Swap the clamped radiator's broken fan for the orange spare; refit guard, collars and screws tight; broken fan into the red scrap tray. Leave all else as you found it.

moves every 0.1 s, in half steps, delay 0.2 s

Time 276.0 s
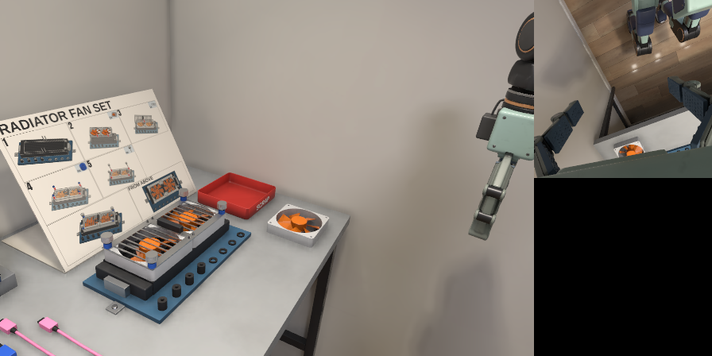C524 R593571391500600501440500420138e592478306

hold
B504498500
B516494500
B530488500
B542483500
B549480500
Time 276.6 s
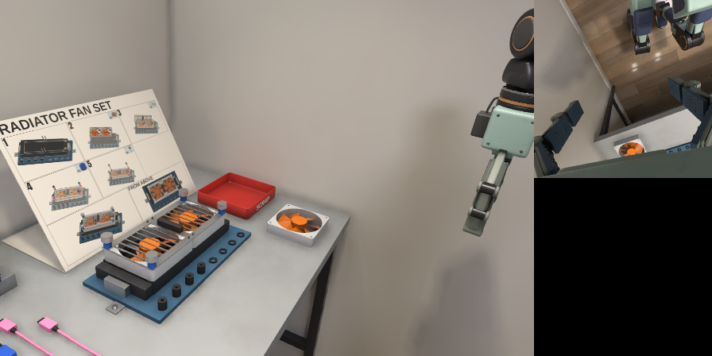C524 R591571395500600501440501420138e591478309

B550480499
B544482499
B534486500
B519492500
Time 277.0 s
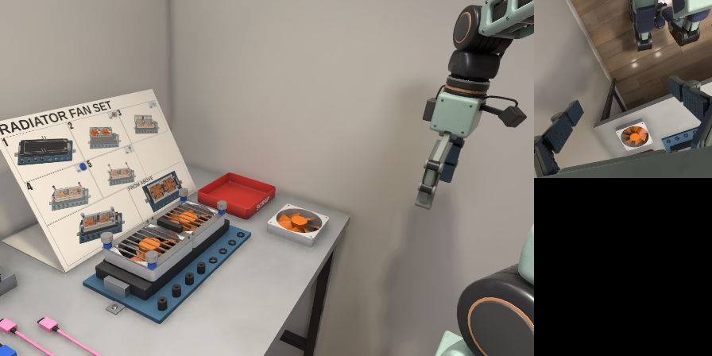C524 R579571414500600500440500420138e580478327

hold
hold
B500500500
hold
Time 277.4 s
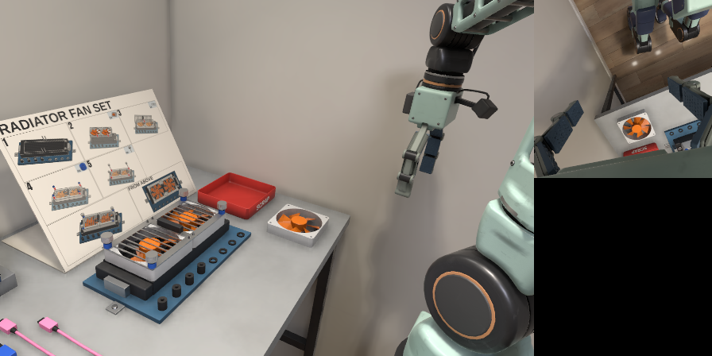C524 R575571421500600500440500420138e574478337

Re511500500
Re520502501
hold
Re520502501
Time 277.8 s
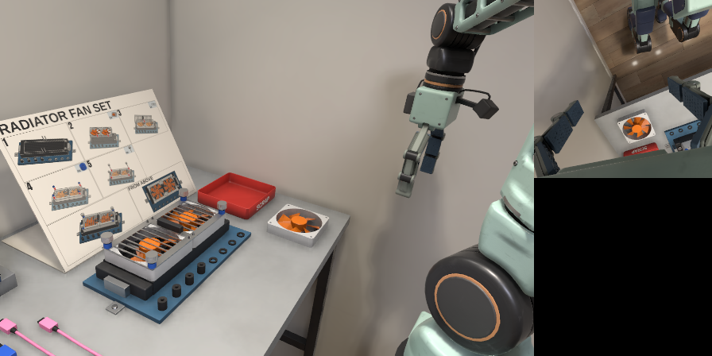C524 R575571421500600501440500420138e575478337

Re526504501
Re524504502
R490500497500502500460e520504501
R467506491500506500460e513502500
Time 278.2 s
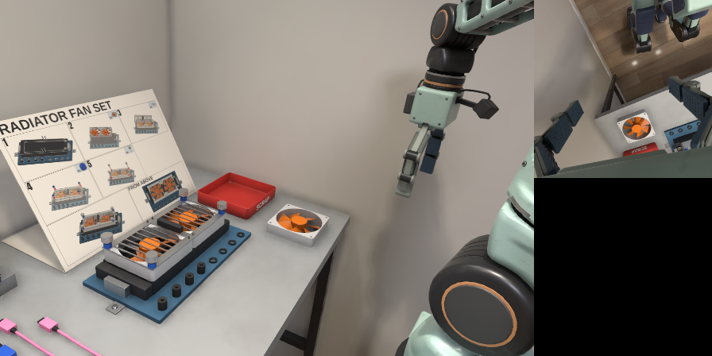C524 R575571422500600500440500420138e579479337

R439512485500510500460
R411516478500516500460
R392520474500520500460
R384522471500522500460
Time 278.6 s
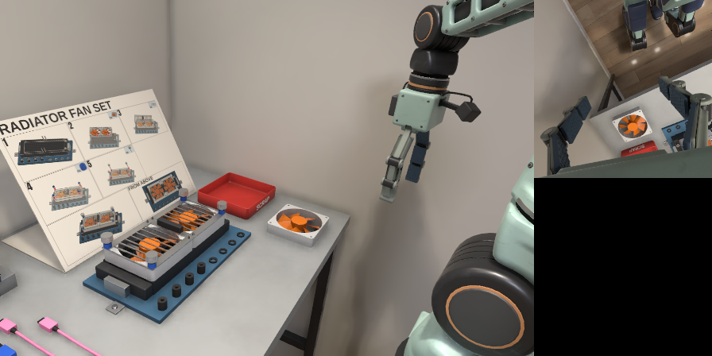C524 R565573419500600500435500424109e582479336

R382524470499522503460
R382524470499524503460
R385522473499528503471
R385522473501534502500
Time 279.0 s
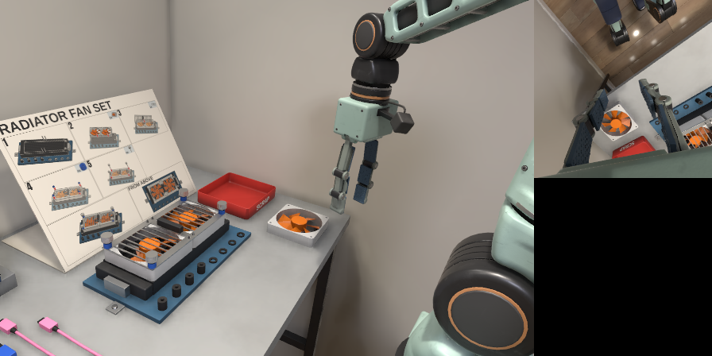C524 R540578413501600500423501436051e577478339

R388522474501540502500
R390520473499548503500
R392520474499556503500
R392520474501562502500
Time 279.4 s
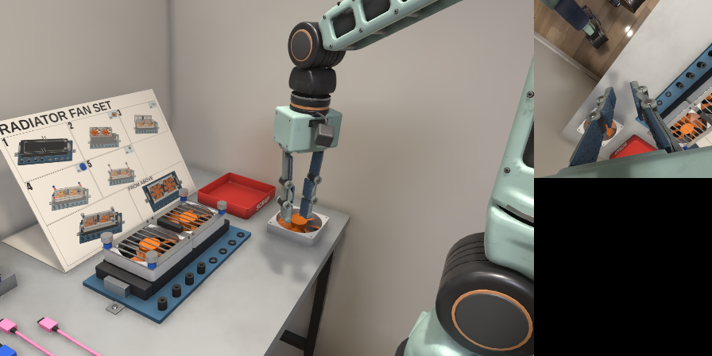C524 R515583407501600500409501459029e567478344

R395520477501566502500
R395520477501570502500
R397520477501574502500
R398518474501576502500
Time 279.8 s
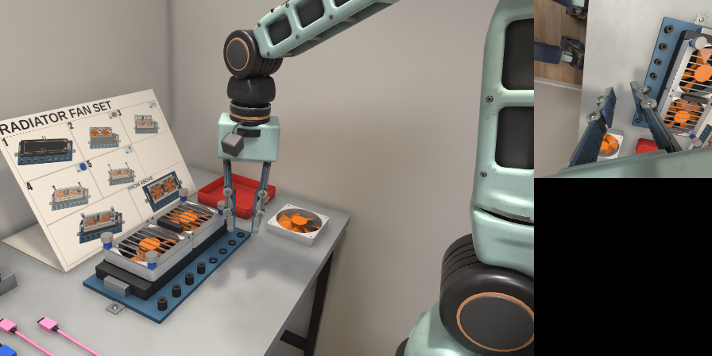C524 R492587402501600500400501506029e553479350

R402518477501574502500
R402518477501572504500
R411518480501566504500
R432514485501550502500
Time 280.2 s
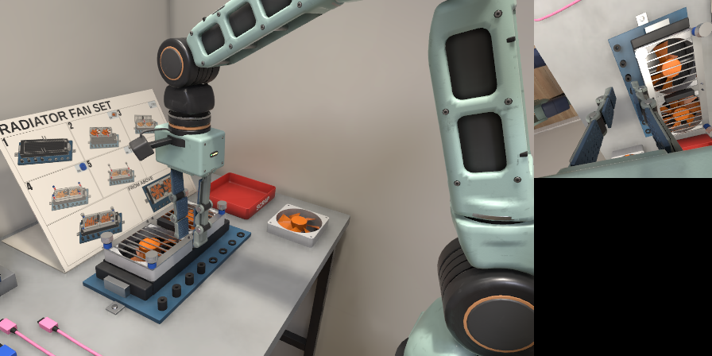C524 R469591396501600500419501559029e537484353

R459508492501532502500
R482502496
hold
hold
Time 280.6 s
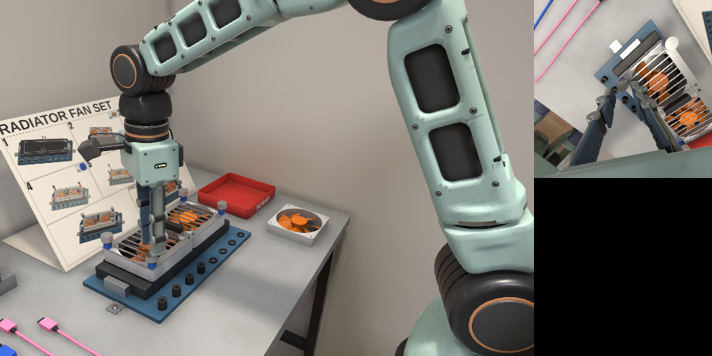C524 R456594393501600500442500582029e525489352

hold
R501494497501514502500
R500488496501530502500
R500496496501554502500
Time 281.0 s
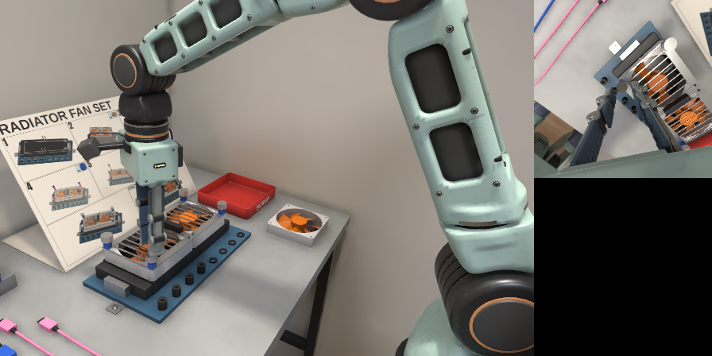C524 R456594393500600500444500583029e525489352

R499512496500578500500
R499522498500592500500
R500526500500594500500e480510480
R501522502500580500500e482510481
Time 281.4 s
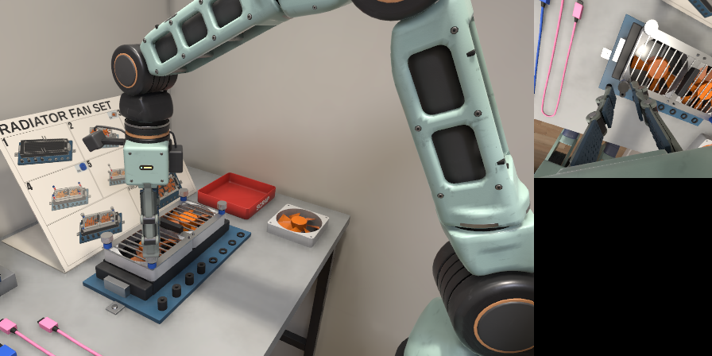C524 R456594392499600501488499599029e525488350

R500518500500558500500e487506488
R500508500500532500500
R500502500
hold
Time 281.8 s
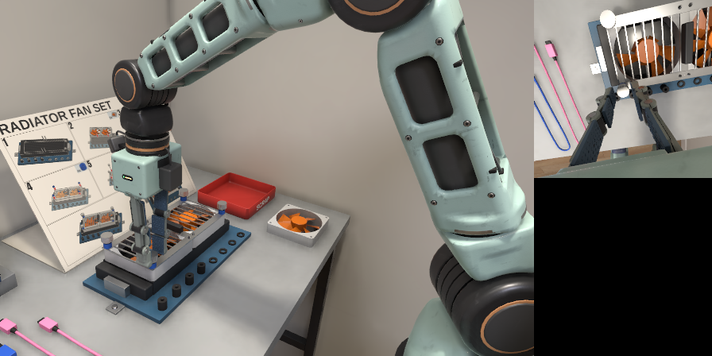C524 R456599392499600501541500591029e521490347

hold
R498500501500492500482
R498502501500478500500
R499502503500442500500
R500500500500406500500
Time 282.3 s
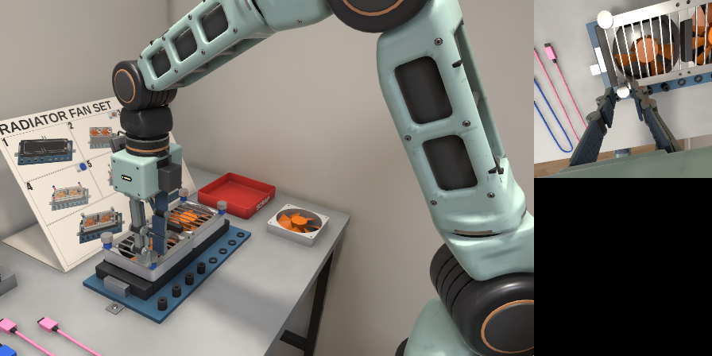C524 R456599393499600501540500592028e521490347

R500500500500392500500
R500500500500390500500
R500500500500390500500
R500500500500388500500
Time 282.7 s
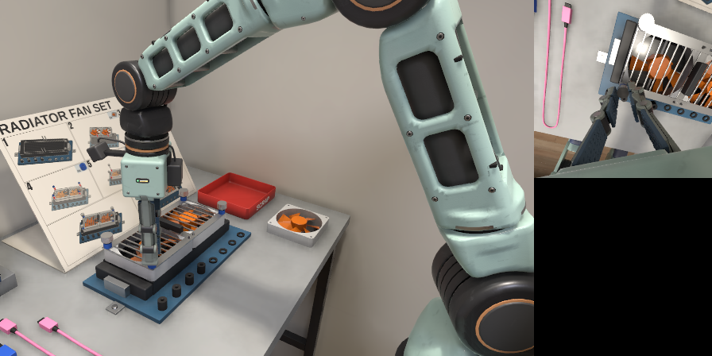C524 R456599393499600501480499598019e523490350

R500500500500388500500
R500500500500390500500
R500500500502390499500
R499500498502388499500
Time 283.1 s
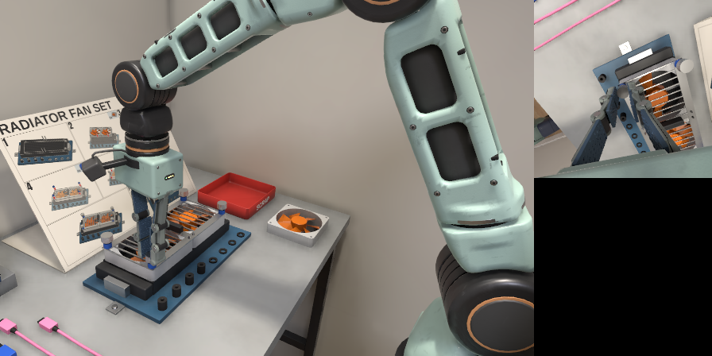C524 R456599393499600500413499550019e525489354

R500500500500388500500
R500500500500390500500
R500500500500390500500
R499500498500390500500
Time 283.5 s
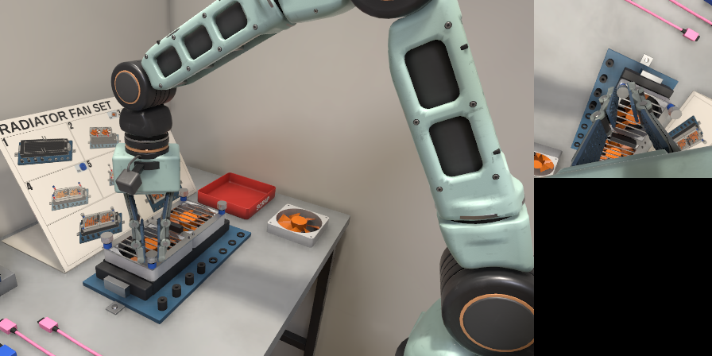C524 R456599393499600501405500468019e527489358

R499500498500390500500
R499500498500390500500
R499500498502388499500
R499500498502388499500
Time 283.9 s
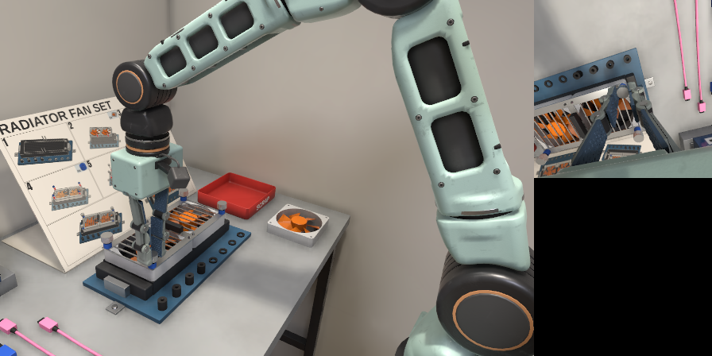C524 R456599393499600501461500408019e529489362

R499500498500388500500
R499500498500388500500
R499500498500388500500
R499500498500390500500
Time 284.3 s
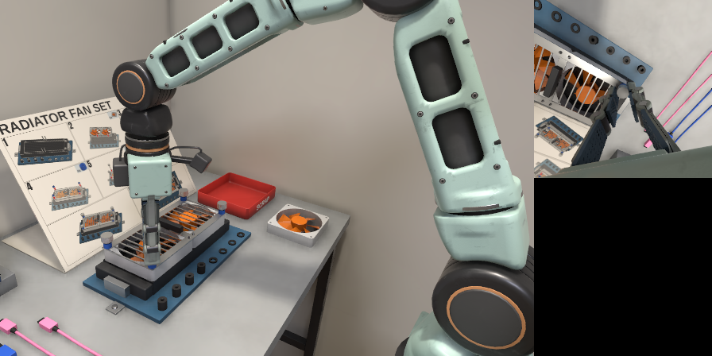C524 R456599393499600501543501410019e530489366

R499500498500388500500
R499500498500390500500
R499500498501388502500
R499500498501390502500
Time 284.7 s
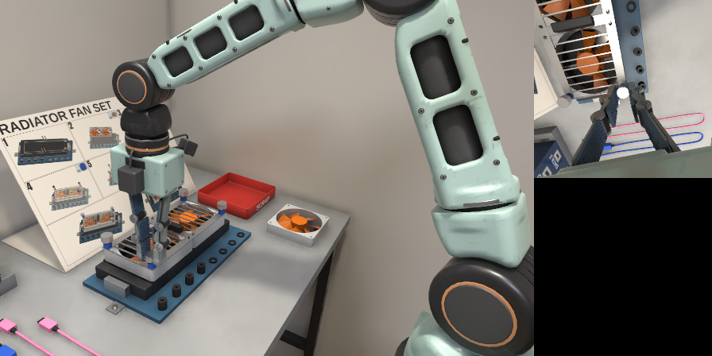C524 R456599393499600500596501472019e532490370

R499500498500390500500
R499500498500388500500
R499500498500390500500
R499500498500396500500
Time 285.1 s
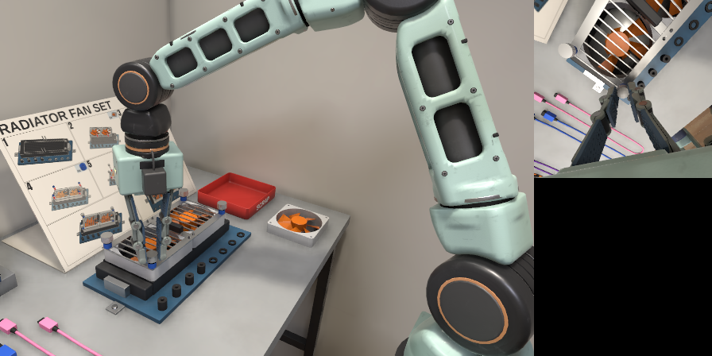C524 R456599393499600501584500554019e534491375

R499498498500436500500
Re504504511
R499498498500498500500
hold
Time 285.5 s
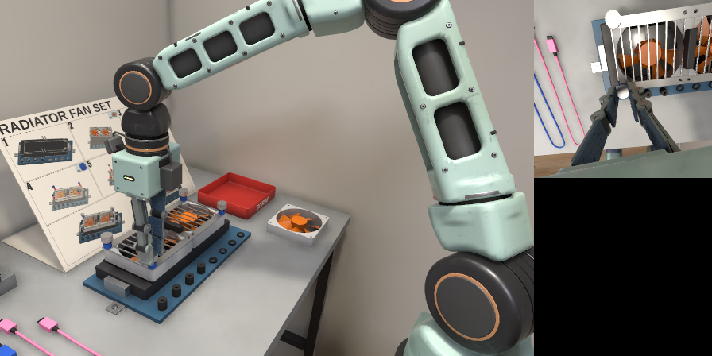C524 R456599393499600501530500595019e536493380

R499498498500502500510
R499500498500508500500
R500500500500522500500
R501502502500558500500
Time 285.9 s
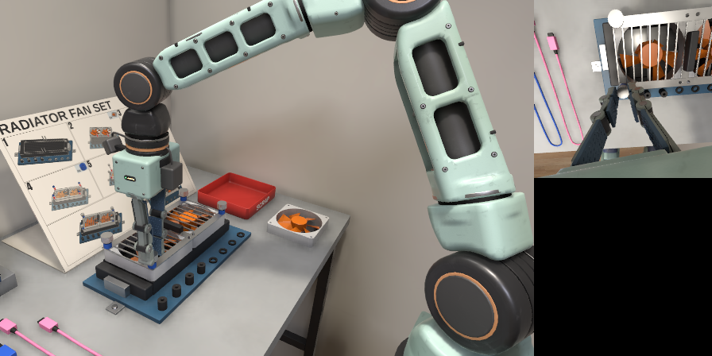C524 R456599393499600501529500596021e536493381

R501502502500592500500
R500500500500608500500
R500498500500612500500
R502500499500612500500
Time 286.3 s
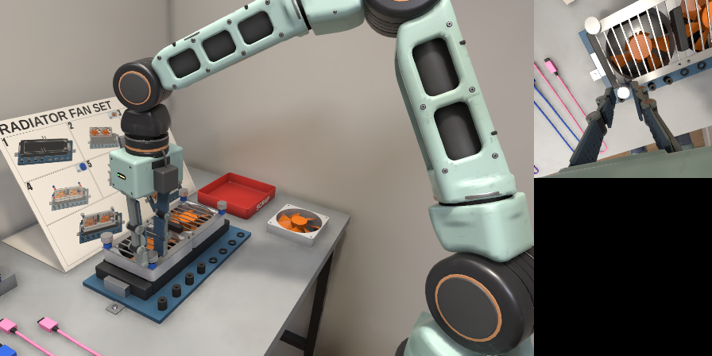C524 R456599393499600501565500576029e535492378

R500500500500612500500
R500500500500612500500
R500500500500610500500
R500500500500610500500
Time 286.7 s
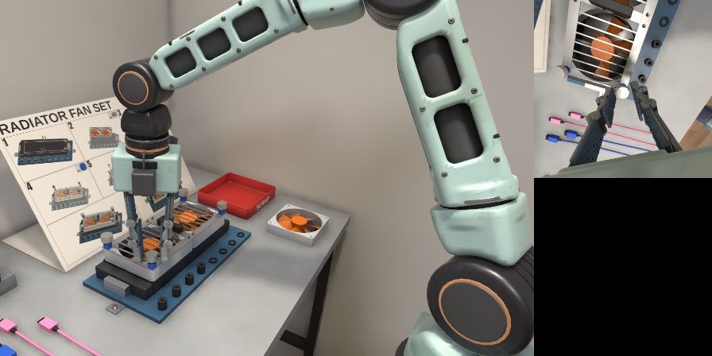C524 R456599393499600501600501501029e533491372

R500500500500610500500
R500500500500612500500
R500500500500612500500
R500500500500612500500
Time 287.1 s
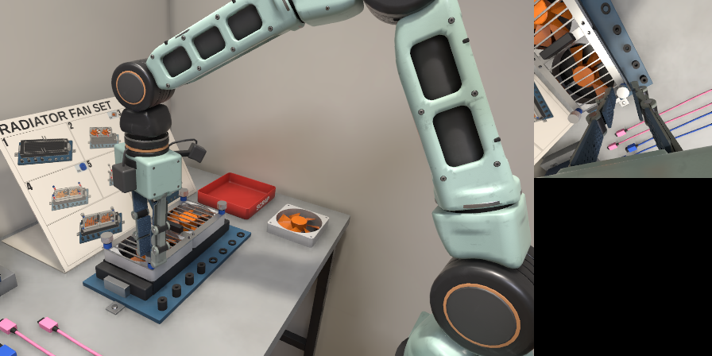C524 R456599393499600501567501426029e531490367

R500500500500610500500
R500500500498610501500
R500500500498612501500
R500500500500612500500
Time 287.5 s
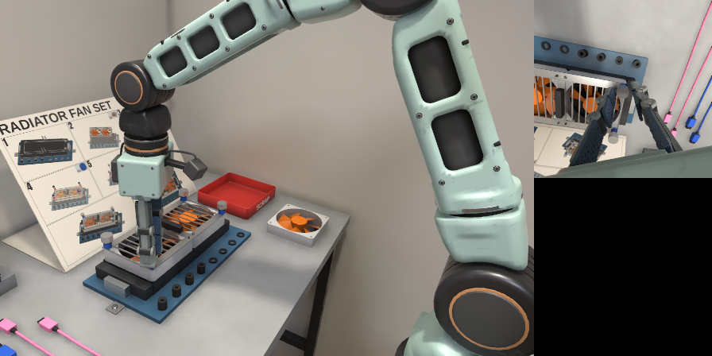C524 R456599393500600501488501401029e529489363

R500500500500610500500
R500500500500612500500
R500500500500612500500
R500500500500610500500
